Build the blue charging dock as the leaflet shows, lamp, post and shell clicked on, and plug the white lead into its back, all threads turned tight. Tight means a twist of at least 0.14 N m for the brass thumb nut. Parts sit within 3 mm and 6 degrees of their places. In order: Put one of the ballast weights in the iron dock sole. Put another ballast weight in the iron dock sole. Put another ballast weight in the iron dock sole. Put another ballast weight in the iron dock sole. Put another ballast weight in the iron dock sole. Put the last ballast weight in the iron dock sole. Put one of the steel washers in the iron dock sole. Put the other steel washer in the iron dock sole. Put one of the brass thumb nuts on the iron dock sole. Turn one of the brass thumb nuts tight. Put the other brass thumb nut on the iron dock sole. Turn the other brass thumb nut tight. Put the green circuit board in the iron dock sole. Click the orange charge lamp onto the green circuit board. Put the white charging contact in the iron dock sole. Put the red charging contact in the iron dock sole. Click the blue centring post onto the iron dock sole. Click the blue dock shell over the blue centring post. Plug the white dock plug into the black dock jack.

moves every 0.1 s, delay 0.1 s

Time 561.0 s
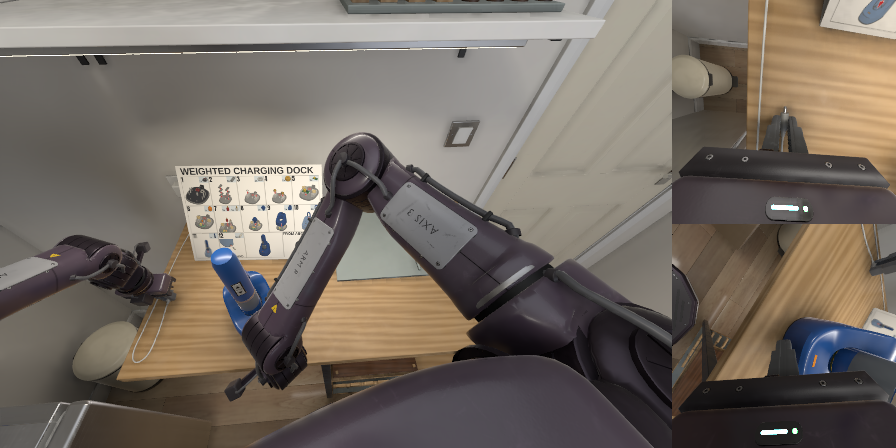C549 R453664297457582538439443555000e510553320 L379669329499598517600500508010e385558254

L505485500500506501500e501489502
L509483501499512502500e503488504
L511487502499515503500e503495504
L512492501500517504500e501498503
L512496501501518504500e502497503
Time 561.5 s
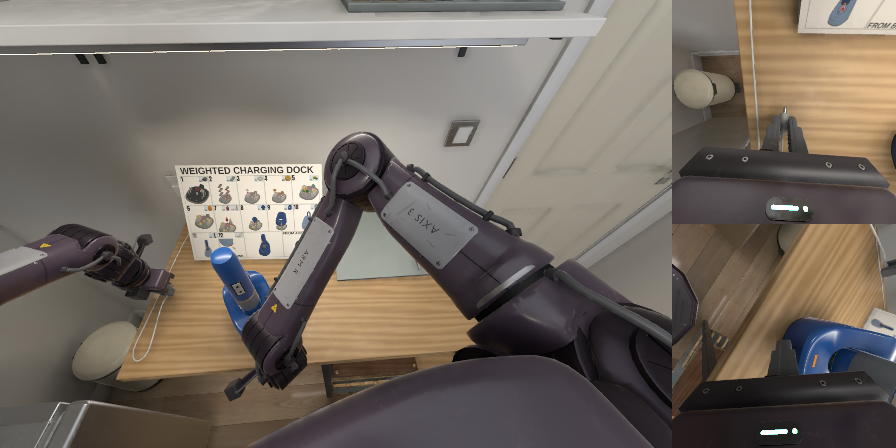C549 R453664297457582538439443555000e510553320 L382662330499599517600503492010e384553254

L512497502501518504500e502498505
L513497502501518504500e503497505
L513498502501517504500e501501504
L512499502501517504500e501505502
L511500501502518504500e500502501
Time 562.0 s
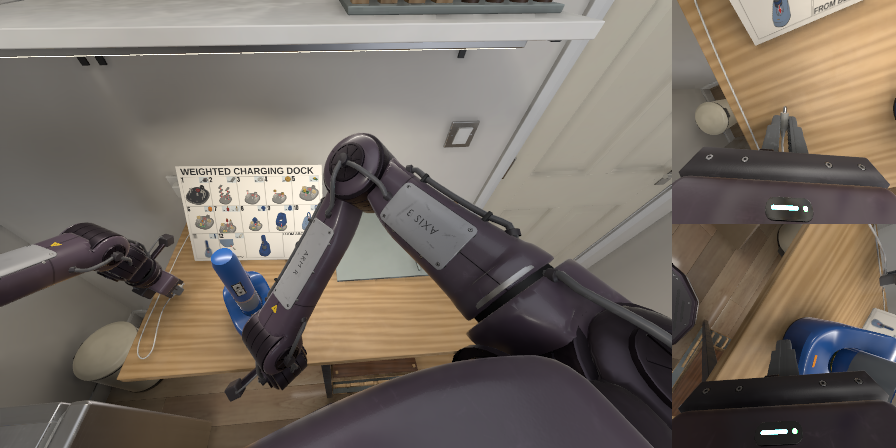C549 R453664297457582538439443555000e510553320 L388661331497598520591511459010e384552254

L512498502503518504500
L513498502503517504500
L513499502503517504500e499503500
L512499503504517504500e497506498
Re500499500 L512499502504517504500e496509494
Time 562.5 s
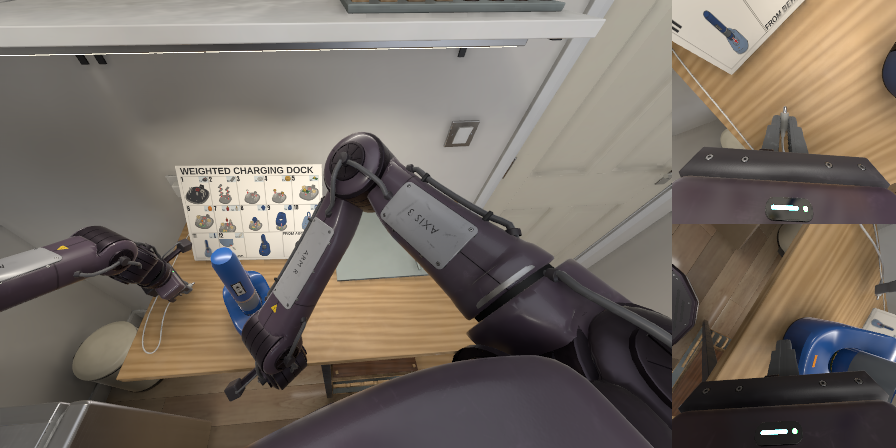C549 R453664297457582537439443555000e510553320 L394661332497597525570520432010e384551253

L512498503505517504500e497507495
L512498503506517504500
L512498503507517504500
L512498503508516504500
L512498504508516503500e495505491
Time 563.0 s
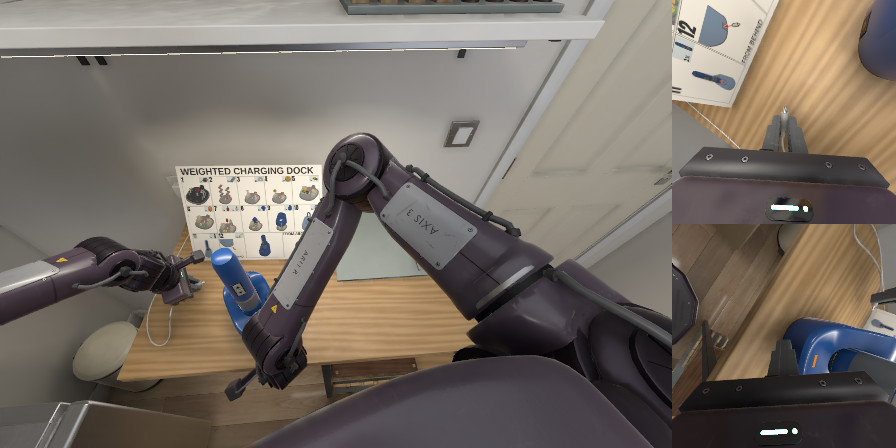C549 R453664297457582538439443555000e510553320 L400661334500594535543532415010e382553250

L513498503508516502500e495510490
L513499503508516502500
L512499503508516502500
L513499503508516501500
L514499502509517500500
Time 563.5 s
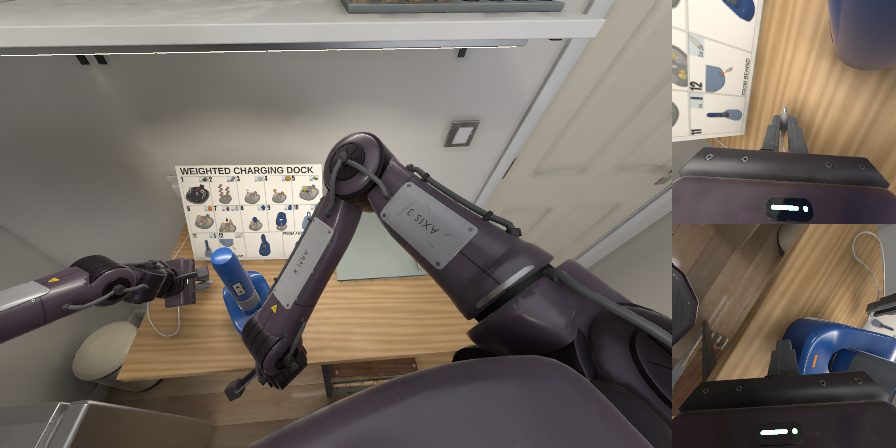C549 R453664297457582538439443555000e510553320 L407660336509587548514547413010e379556245

L514498502508517500500e497509492
L514499502507517499500e499510496
L513499502507517499500
L514499502507517499500
L515499502506517498500
